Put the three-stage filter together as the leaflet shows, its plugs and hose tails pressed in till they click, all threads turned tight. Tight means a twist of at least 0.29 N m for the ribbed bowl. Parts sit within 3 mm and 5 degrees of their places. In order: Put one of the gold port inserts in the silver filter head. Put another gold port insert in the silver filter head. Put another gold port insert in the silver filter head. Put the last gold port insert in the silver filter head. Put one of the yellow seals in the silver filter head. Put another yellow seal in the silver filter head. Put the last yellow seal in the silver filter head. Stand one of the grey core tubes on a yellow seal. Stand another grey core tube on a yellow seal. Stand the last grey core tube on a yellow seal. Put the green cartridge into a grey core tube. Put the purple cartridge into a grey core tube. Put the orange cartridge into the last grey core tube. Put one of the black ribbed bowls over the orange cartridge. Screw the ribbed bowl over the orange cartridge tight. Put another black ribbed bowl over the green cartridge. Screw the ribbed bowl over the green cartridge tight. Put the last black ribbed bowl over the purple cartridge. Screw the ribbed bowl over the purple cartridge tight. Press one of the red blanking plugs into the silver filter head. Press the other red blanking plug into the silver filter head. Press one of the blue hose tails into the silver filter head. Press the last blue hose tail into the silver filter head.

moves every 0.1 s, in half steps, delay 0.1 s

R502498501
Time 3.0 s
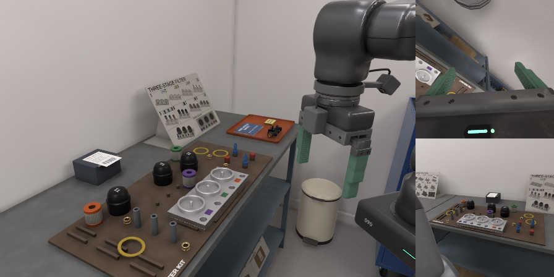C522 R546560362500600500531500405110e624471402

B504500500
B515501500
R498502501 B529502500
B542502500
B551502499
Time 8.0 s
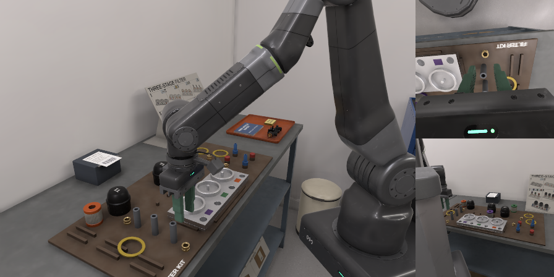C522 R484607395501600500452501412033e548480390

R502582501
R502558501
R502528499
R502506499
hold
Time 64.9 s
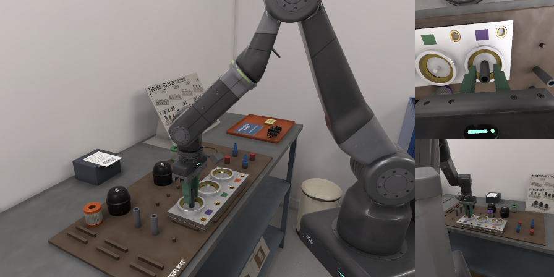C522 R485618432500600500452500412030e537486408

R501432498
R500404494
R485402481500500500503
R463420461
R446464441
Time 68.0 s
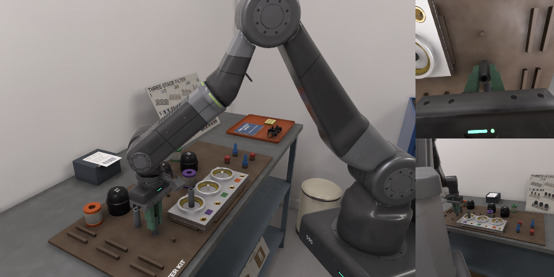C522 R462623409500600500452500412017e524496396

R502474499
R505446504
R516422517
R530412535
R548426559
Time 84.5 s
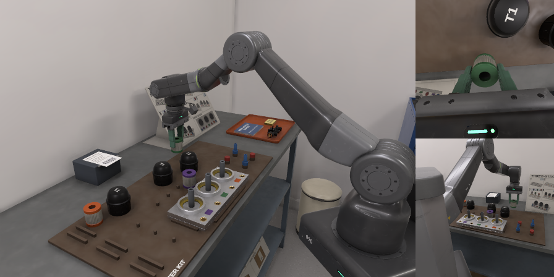C522 R467610516500600500452500412045e524517453

R542432416
R550452404500500500500
R554468397
R554482395
R553490394
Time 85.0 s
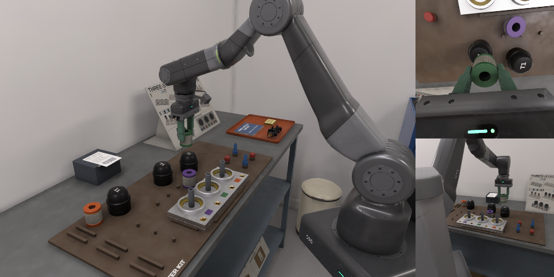C522 R479595491500600501452500412045e537494436

R555494393
R555496393
R554500395
R550510402
R537526427
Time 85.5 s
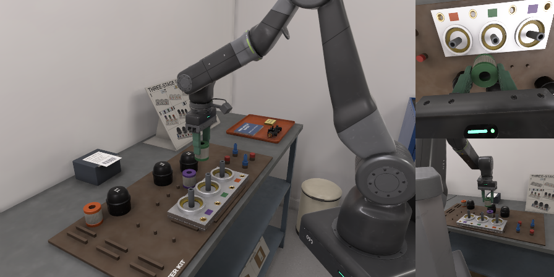C522 R494595462500600501452500412045e551480419

R522536458
R509524482
hold
hold
R502506499
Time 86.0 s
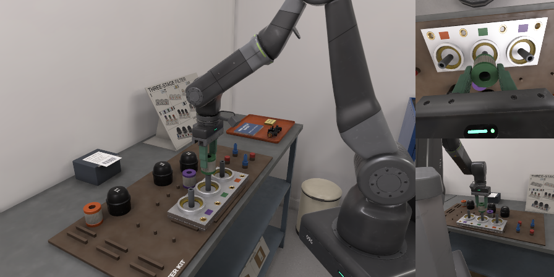C522 R498601454500600500452500412045e553479415

R501514498
R501518498
R501520498
R502534499
R502546499
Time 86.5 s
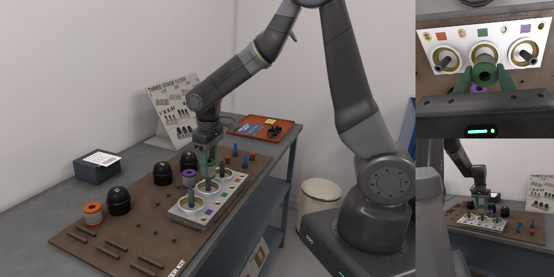C522 R497606454500600500452500412045e550480416

R500546500
R501540498
R502530499
R502518499
R502508499
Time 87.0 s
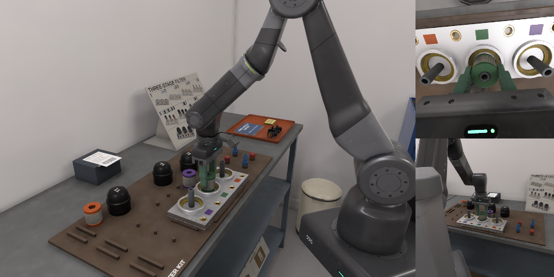C522 R497617454500600500452500412045e543485419

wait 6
R502498499500500500516
hold
hold
hold
hold
hold
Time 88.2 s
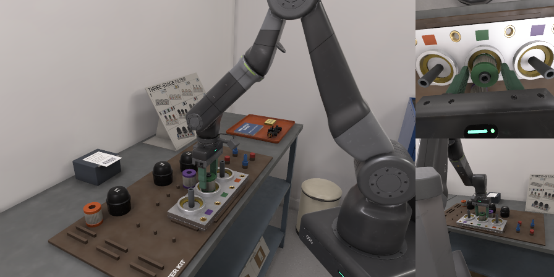C522 R497618454500600500452500412061e542485420

R501490498
R502470499
R502444501
R497420503
R483422516
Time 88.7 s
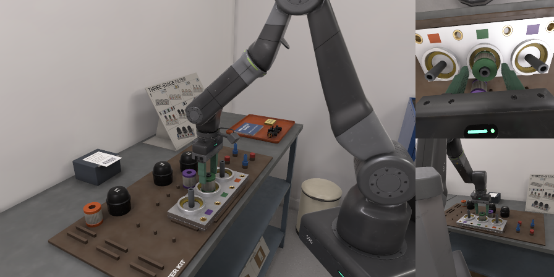C522 R497611454500600500452500412061e546482418

R460458539
R443502557
R440542558
R452560547
R472558527
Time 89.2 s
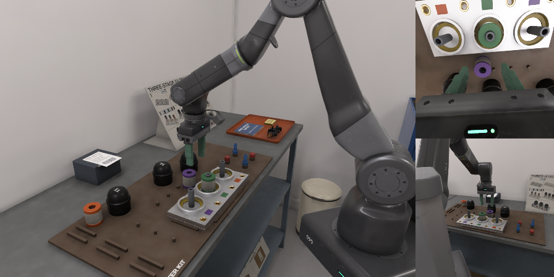C522 R486605465501600500452500412061e542486423

R489542511
R499520504
hold
hold
hold
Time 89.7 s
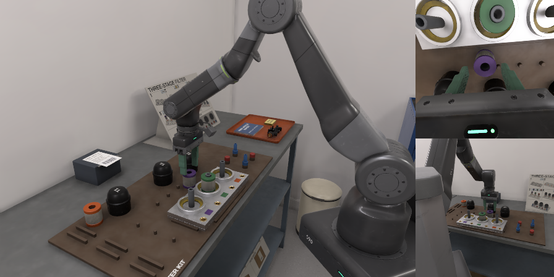C522 R482614469500600500452500412061e535492427

R501516498
R501532498
R501534498
R502526499
R502520499
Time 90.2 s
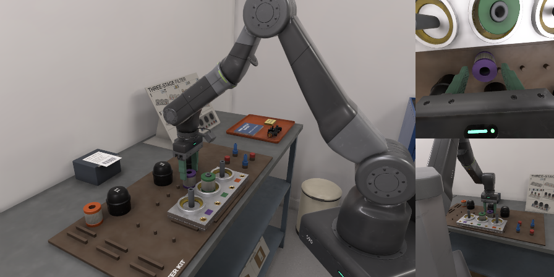C522 R481620469500600500452500412061e532495428

R502512499
hold
hold
R502498499499500502478
hold
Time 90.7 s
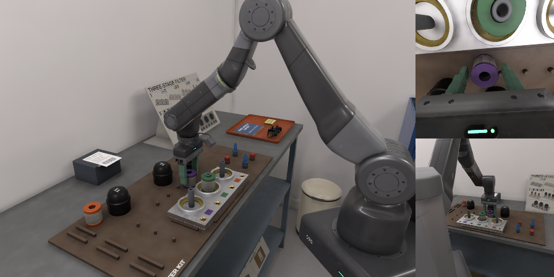C522 R481623469500600500452500412061e530496429

hold
hold
hold
hold
hold
hold
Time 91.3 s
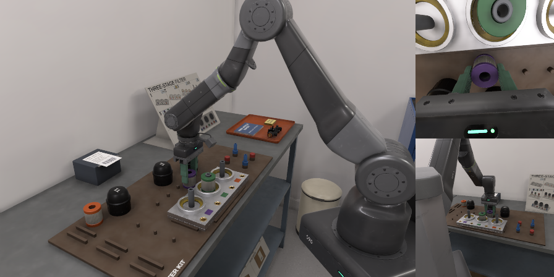C522 R482623469500600500452500412045e530496429

R503472497500500500490
R503444490
R506424462
R508418434
R510426411
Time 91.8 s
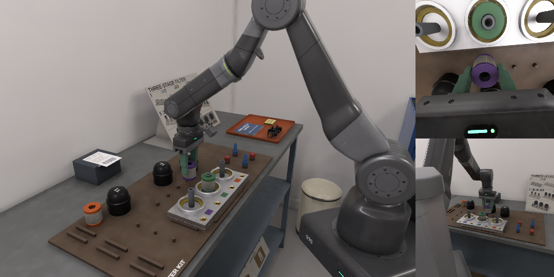C522 R482611464499600500452500412045e536491425

R514442400
R514454392
R513466394
R511494418
R506518450
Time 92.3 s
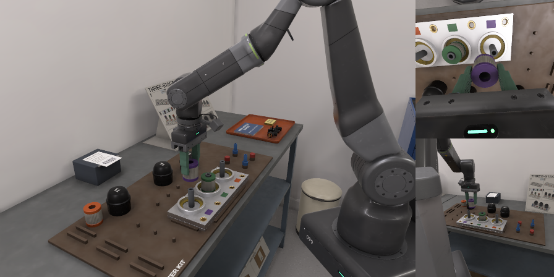C522 R485598436500600500452500412045e549480409

R503518476
R502506492500500500500
hold
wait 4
R500500500
hold
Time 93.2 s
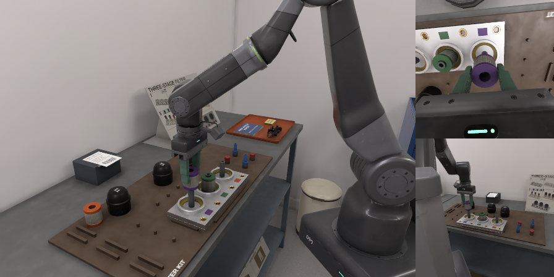C522 R485601432500600500452500412045e549480406

hold
hold
R504504499
R504512499
R502518499
R501522498
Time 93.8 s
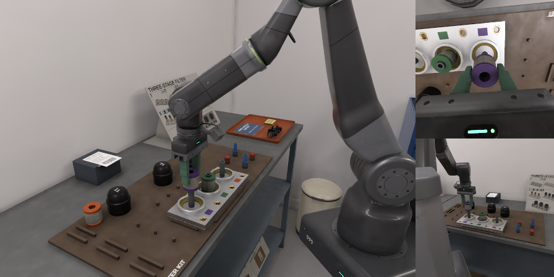C522 R485602432500600500452500412045e548480406

R500532500
R502544501
R502548499
R502542499
R502528499
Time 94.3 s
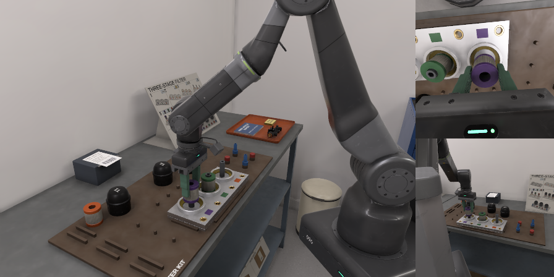C522 R485613432500600500452500412045e541484407

R502518499
hold
hold
hold
R502500501500500500515
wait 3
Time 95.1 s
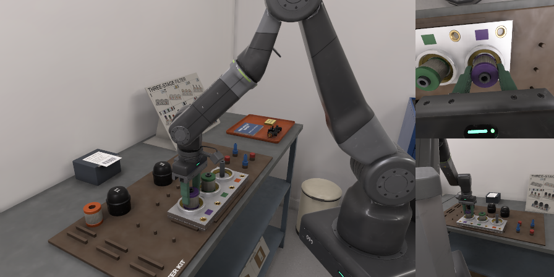C522 R485618432500600500452500412045e537486408

hold
R502498499
R502482499
R502454499
R498422493500498500500
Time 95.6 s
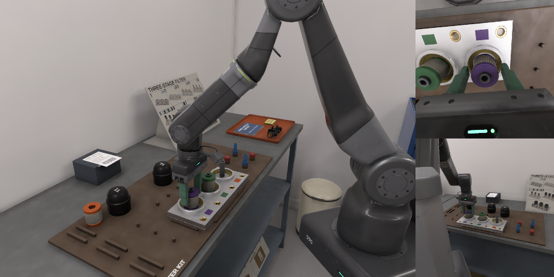C522 R485617432500600500452500412060e538486408

R490396483500492500500
R470392465500488500503
R447408444500486500500
R423432433500484500500
R407454432500484500500
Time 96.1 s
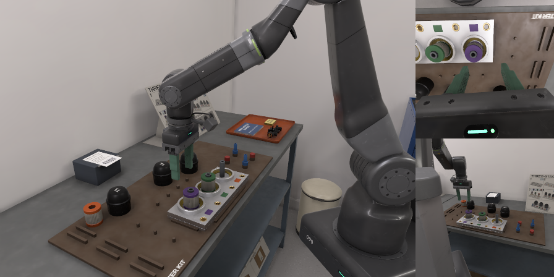C522 R478592425500600500459500409063e550479403

R394474441500484500500
R383488457500484500500
R377502478500486500500
R378514499500486500500
R385532518499484502500
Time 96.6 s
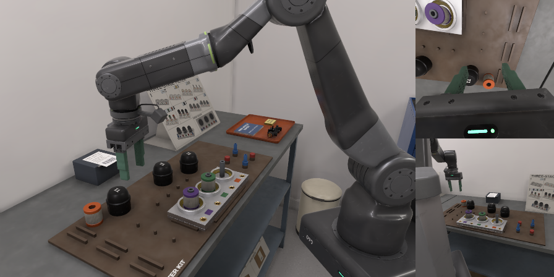C522 R448585412500600501473501404063e532490397

R394552530499484502500
R411572535499486502500
R432594535499486502500
R457596527499486502500
R479584515499488502500
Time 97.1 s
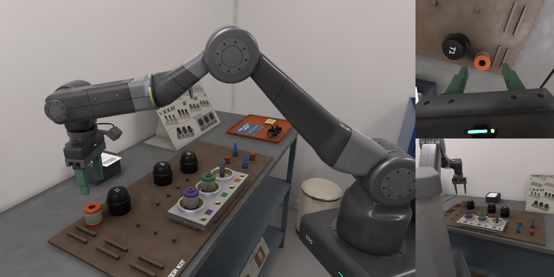C522 R421602419501600500487500401063e507515401

R495556505
R502524501
hold
hold
hold
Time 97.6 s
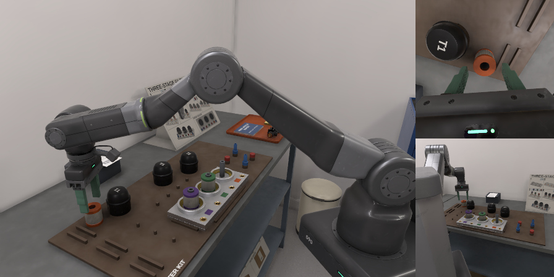C522 R418614421500600500493500400063e502523402

R502514499
R502532499
R502536499
R502526499
R504516499
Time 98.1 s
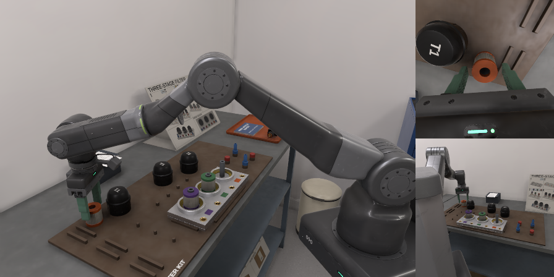C522 R418621421500600500493500400063e501526402

R502510499
R502504499
hold
hold
R502498499500498500475
hold
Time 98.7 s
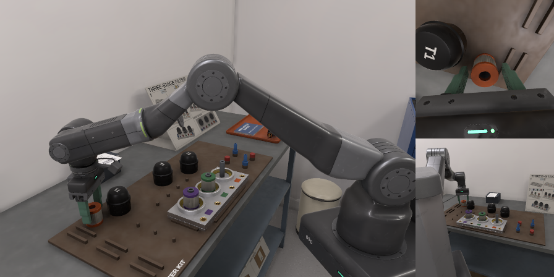C522 R418623421500600500493500400063e501527402

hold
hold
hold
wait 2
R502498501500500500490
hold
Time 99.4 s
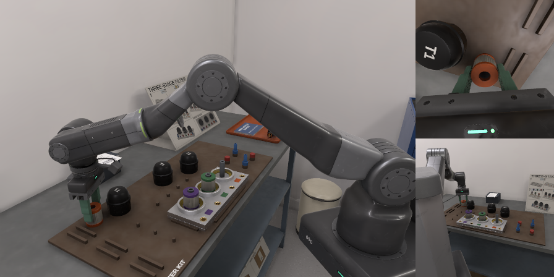C522 R418623421500600500494500400045e500527402

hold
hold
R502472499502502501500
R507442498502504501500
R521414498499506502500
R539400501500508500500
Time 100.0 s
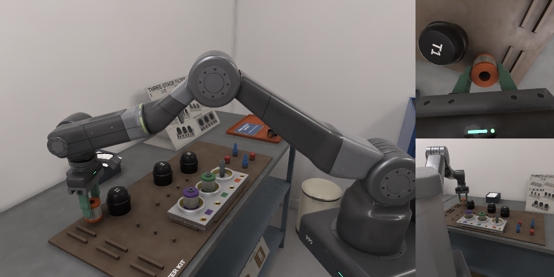C522 R418617421500600500492500400045e502524402

R561400505500510500500
R581414508500512500500
R596430512501512498500
R603442517501510498490
R606454523499510498490
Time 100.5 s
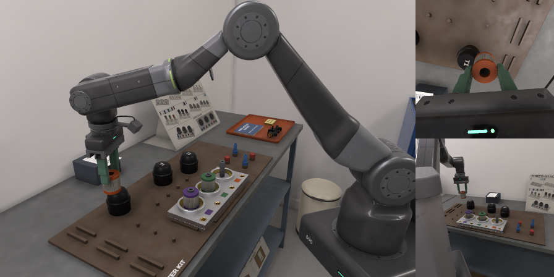C522 R436594423499600500482500402045e520500402

R610464531498510499490
R610474539500510500500
R609478547501510498500
R605482554501510498500
R602484560501510498500
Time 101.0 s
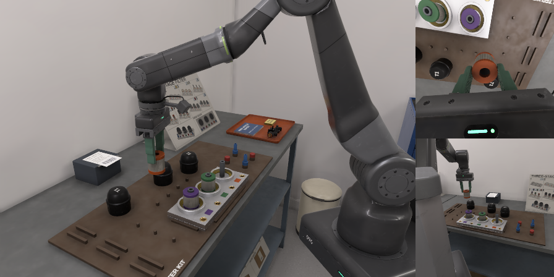C522 R465585433499600500473500404045e543483406

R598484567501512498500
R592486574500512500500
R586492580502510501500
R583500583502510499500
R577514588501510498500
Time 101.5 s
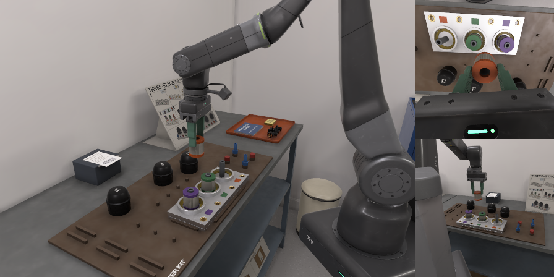C522 R491581452499600500463499407045e560475411

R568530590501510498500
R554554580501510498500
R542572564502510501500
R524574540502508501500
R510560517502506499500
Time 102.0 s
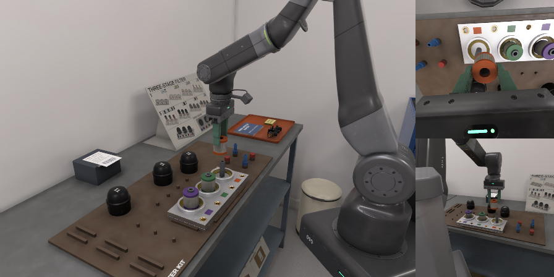C522 R508592474500600499454499411045e560477422

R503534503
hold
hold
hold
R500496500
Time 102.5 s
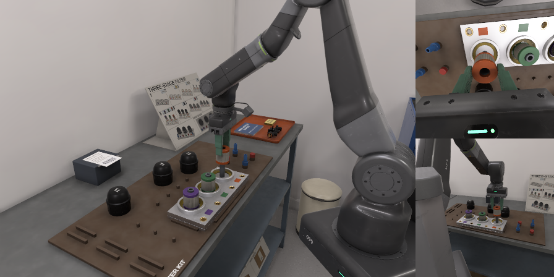C522 R509601476500600500452500412045e556480426

hold
R500504500
R501518498
R501534498
R501546498
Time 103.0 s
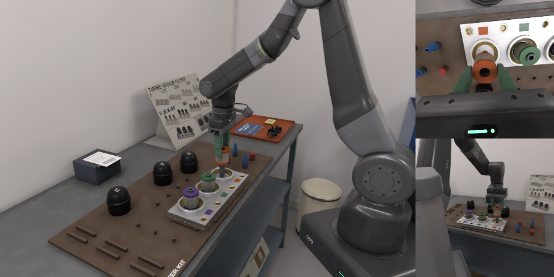C522 R509603476500600500452500412045e555480426

R501548498
R500542500499500502500
R500528500
R500516500
R501508498
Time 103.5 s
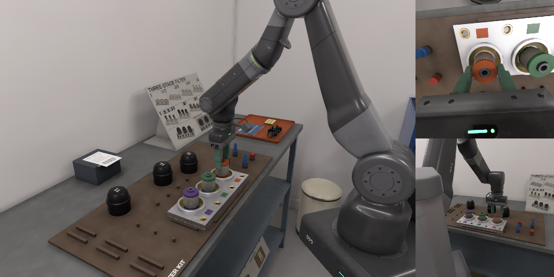C522 R509614476500600499452500412045e548485431

hold
hold
R501498498
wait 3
R501500498500500500515
hold
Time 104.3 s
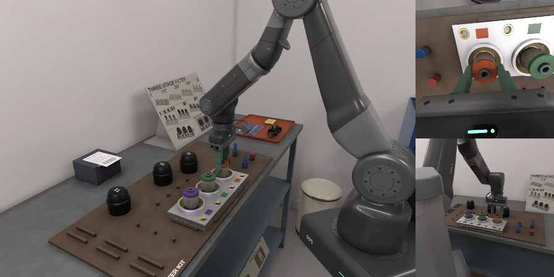C522 R509615476500600500452500412045e548485431

hold
hold
R502490499
R502468501
R497446503502492501500
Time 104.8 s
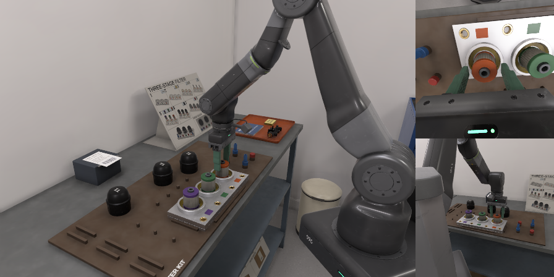C522 R509613476500600500452500412060e548485431

R482436512500470500500
R464440525500450500526
R445464541500442500500
R433488546500442500500
R430504549500442500500
